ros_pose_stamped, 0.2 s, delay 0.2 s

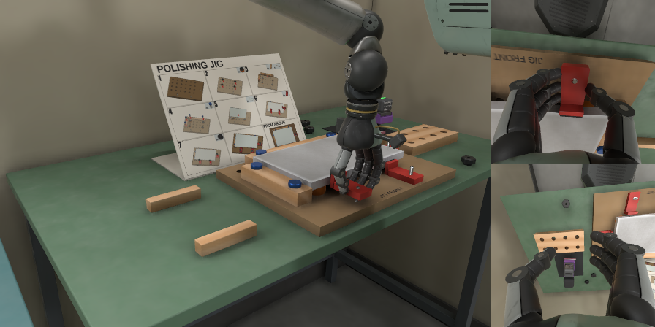R 382 -332 306, 0 0 -100, -17 99 0, 54, tips 0 -37 145, 23 35 146, 0 34 146, -23 35 146. L 269 93 56, 2 0 -100, -18 98 -1, 34, tips 0 27 144, 23 -25 146, 0 -25 146, -23 -25 146. Base. Camera -336 654 405, 83 -43 -36, -45 -89 0
right_pose: {position: {x: 0.3822, y: -0.3316, z: 0.3059}, orientation: {x: -0.084, y: 0.997, z: 0.001, w: 0.002}}
right_gripper: {position: 0.0540}
right_thumb: {thumb_x: 0.0000, thumb_y: -0.0373, thumb_z: 0.1447}
right_index: {index_x: 0.0230, index_y: 0.0346, index_z: 0.1463}
right_middle: {middle_x: 0.0000, middle_y: 0.0344, middle_z: 0.1464}
right_ring: {ring_x: -0.0230, ring_y: 0.0347, ring_z: 0.1463}
left_pose: {position: {x: 0.2690, y: 0.0929, z: 0.0564}, orientation: {x: -0.093, y: 0.996, z: -0.002, w: 0.008}}
left_gripper: {position: 0.0342}
left_thumb: {thumb_x: 0.0000, thumb_y: 0.0271, thumb_z: 0.1443}
left_index: {index_x: 0.0230, index_y: -0.0246, index_z: 0.1463}
left_middle: {middle_x: 0.0000, middle_y: -0.0248, middle_z: 0.1463}
left_ring: {ring_x: -0.0230, ring_y: -0.0249, ring_z: 0.1463}
base: {forward: 0.0000, left: 0.0000, turn_left: 0.000}

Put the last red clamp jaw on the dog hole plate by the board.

right_pose: {position: {x: 0.3823, y: -0.3315, z: 0.3059}, orientation: {x: -0.084, y: 0.997, z: 0.000, w: 0.002}}
right_gripper: {position: 0.0544}
right_thumb: {thumb_x: 0.0000, thumb_y: -0.0369, thumb_z: 0.1446}
right_index: {index_x: 0.0230, index_y: 0.0344, index_z: 0.1463}
right_middle: {middle_x: 0.0000, middle_y: 0.0342, middle_z: 0.1464}
right_ring: {ring_x: -0.0230, ring_y: 0.0351, ring_z: 0.1464}
left_pose: {position: {x: 0.2694, y: 0.0939, z: 0.0459}, orientation: {x: -0.092, y: 0.996, z: -0.002, w: 0.009}}
left_gripper: {position: 0.0193}
left_thumb: {thumb_x: 0.0000, thumb_y: 0.0058, thumb_z: 0.1371}
left_index: {index_x: 0.0230, index_y: -0.0123, index_z: 0.1434}
left_middle: {middle_x: 0.0000, middle_y: -0.0125, middle_z: 0.1433}
left_ring: {ring_x: -0.0230, ring_y: -0.0127, ring_z: 0.1433}
base: {forward: 0.0001, left: -0.0001, turn_left: 0.000}
